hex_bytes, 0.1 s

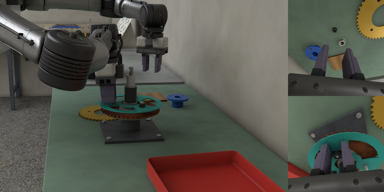R -94 307 1088, 7 100 -1, 5 0 100, 23. L 33 257 1288, 0 100 0, -95 0 32, 30. Base. Camera 418, 1 27 96, 100 -3 0

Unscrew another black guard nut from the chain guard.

8018257FF832800AAAC14800800800800800800AE3800800800
